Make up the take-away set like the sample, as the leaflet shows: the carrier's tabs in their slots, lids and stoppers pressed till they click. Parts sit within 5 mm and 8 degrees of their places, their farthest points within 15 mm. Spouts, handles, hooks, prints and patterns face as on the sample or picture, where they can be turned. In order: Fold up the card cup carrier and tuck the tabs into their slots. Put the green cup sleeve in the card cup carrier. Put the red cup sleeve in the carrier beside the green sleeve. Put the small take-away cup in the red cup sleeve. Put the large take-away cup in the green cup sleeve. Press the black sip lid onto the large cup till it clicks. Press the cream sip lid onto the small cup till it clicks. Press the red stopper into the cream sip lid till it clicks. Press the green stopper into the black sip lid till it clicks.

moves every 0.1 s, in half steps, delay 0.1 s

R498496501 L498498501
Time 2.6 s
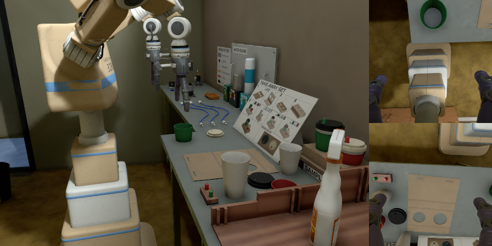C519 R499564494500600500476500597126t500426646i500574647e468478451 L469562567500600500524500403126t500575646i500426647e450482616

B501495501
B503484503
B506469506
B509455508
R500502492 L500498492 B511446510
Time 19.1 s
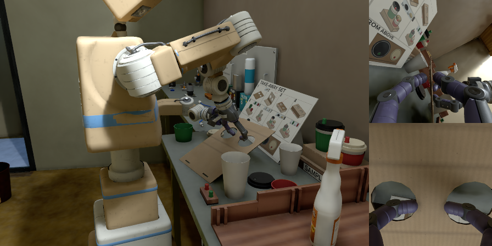C519 R550605515538590521452500587034t500475630i500526630e539510460 L551596547564491424463410479004t500510646i500489646e453592589

L499496498t500495500i500505500
Lt500499500i500501500
Rt500503499i500496499 Lt500491495i500513493
Rt500501500i500499500 Lt500483490i500526485
Rt500499500i500501500 Lt500476485i500534477
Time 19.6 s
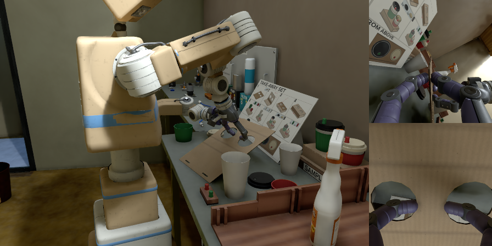C519 R550605515538590521452500587034t500475630i500526631e539510460 L551596547564491424463410479000t500506646i500492646e453592589

Rt500496500i500503500 Lt500478486i500532479
Rt500494500i500506500 Lt500478487i500533479
Rt500491506i500516514
Rt500482514i500519515
Rt500481514
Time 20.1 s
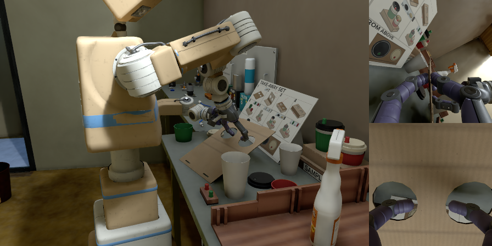C519 R550605515539590521452500587060t500464637i500541642e539510460 L551596547564491424463410479000t500505645i500492646e453592589

Ri500510505
hold
hold
Rt500498500
Rt500498500
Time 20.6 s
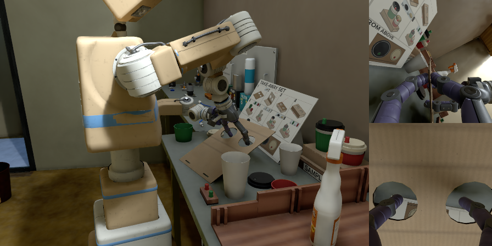C519 R550605515539590521452500587085t500450646i500551647e539510460 L551596547564491424463410479000t500505645i500492646e453592589

R499496498 L499496498504500493500
R497494495 L497494497509500484500
R491486494e496486499 L497492495517500469500
R486478490 L495492495524500457500
R473480484499500502500 L493490494532500444500
R464488478 L491490494535500441500
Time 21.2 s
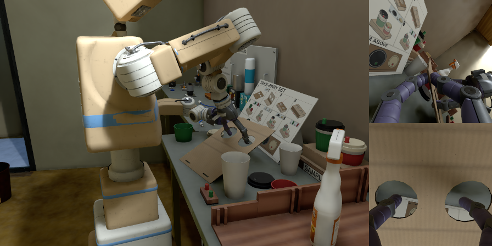C519 R549602514538590521452500587086t500449646i500551647e538506459 L551595546562486423443425468000t500505645i500492646e454590592

R466494480499500502500 L491490494536500437500
R473502484 L491492494536500435500
R480506488498500501500 L493494494536502435500
R484508491 L493494494538504436500
R486510492499500502500 L494494492538504436500
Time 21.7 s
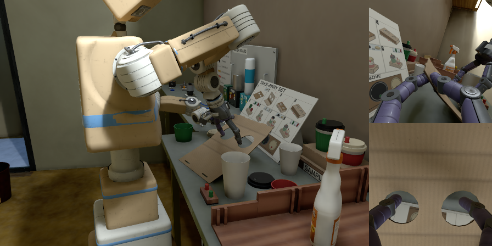C519 R542602510537591520451500587086t500449646i500551647e538506460 L549594545551479417414479453000t500506646i500492646e461584597

R486512492499500502500 L492494492539506434500
R486512492499498502500 L490496491538508436500
R488512493499498502500 L489496493538508436500
R488514493499500502500 L489496493540508436500
R491516495 L488498493541508439500
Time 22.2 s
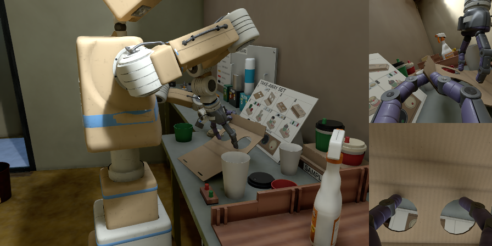C519 R539606509535591520451500587086t500449646i500551647e538509462 L547593544535484408418542461000t500507646i500492646e469573602

R495516497 L488498491544508437500
R499516498 L488500491544508437500
R500516500 L490500491542508443500
R504514501 L489500493538506450500
L491500494528504466500
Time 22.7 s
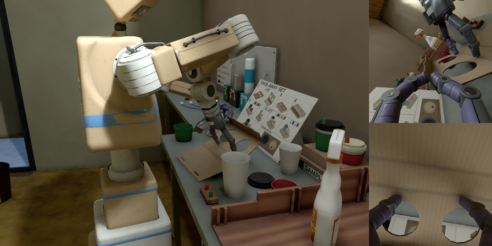C519 R538611509535592520451500587086t500449646i500551647e538512463 L544595542525503403451587489000t500507646i500492646e470565608

R501502498t500500501 L493500494518502478500
R502506499499500502500 L495498495512502485500
R504512499499500504500 L495498495507500488500
R506518500497500505500 L491500494510500484500
R506520502495500509500e505514497 L486502492514500479500
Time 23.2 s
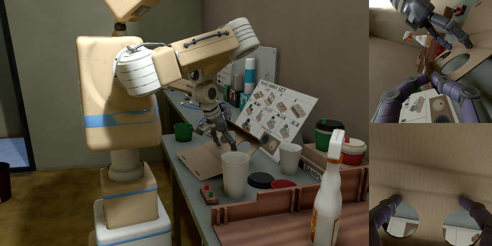C519 R539613509534592519451500587086t500449647i500551646e539515462 L543596542526510404467594501000t500507646i500493646e468564611

R506524502493500511500 L480504488516500473500
R508528502493500511500 L479508486517500469500
R506526502493500511500t500500499 L479510486518500470500
R504522501495500511500 L481510487517500474500
R502516501496500507500 L485506488513500481500
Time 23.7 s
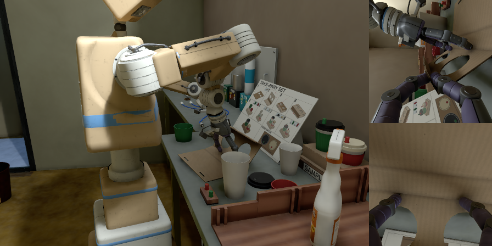C519 R541619510525596514451500587086t500448646i500550646e540519462 L539598539529517406490599514000t500507646i500493646e462564614

R501510498499500504500 L490502491507500489500t500476485i500532480
R497496497499500502500 L497498495502500499500
R493482494t500502500i500503500 L504496499498500506500
R477468486499500502500 L510494503494500513500
R457462474497500503500i500501500 L513492506491500518500
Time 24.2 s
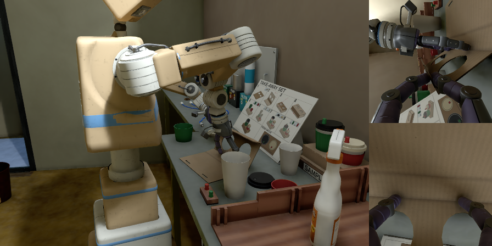C519 R540619510522597512451500587086t500449646i500551647e541518461 L538599539530517406494598516000t500507646i500493646e463565614

R434478461496500507500e496480499 L509492505491500516500
R417498453495498509500t500500501e494494507 L508494502495500511500
R415510452495500509500 L502496501498500506500
R425510457495500509500 L501496498501500502500
R445506467
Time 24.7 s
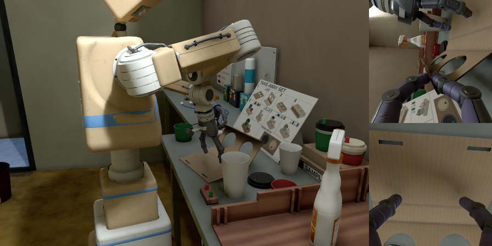C519 R522617500516598509451500587086t500449646i500551647e540516462 L540598540528514405483598510000t500507646i500493646e465565613

R466502479497500503500
R484500490
hold
L499498498
R499498498
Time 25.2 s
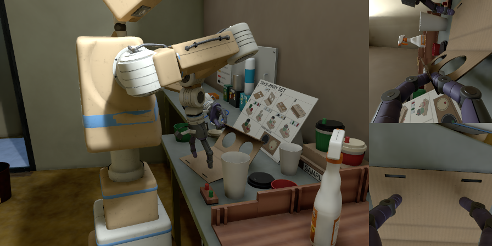C519 R516618496514599508451500587086t500449646i500551647e539517464 L540598540528515405483598510000t500507646i500493646e465565613

hold
hold
L499498498
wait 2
R498506499 L499498498
R499514502500502500500
R499518502 L491494494504500493500
R499516502500502500500 L482488489509502482500t500475485i500531481
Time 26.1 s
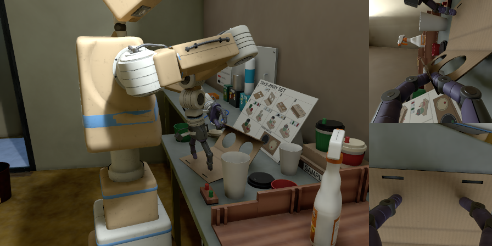C519 R516620497514599507452500588086t500449646i500551647e539519465 L540598540528515405484598511000t500507646i500493646e465565613

R498516501500502500500 L468482481516506465500
R498516499 L455478475521510452500
R499516498 L446478471523514446500
R499516498 L442480468523518446500
R499516496 L442486468521522452500
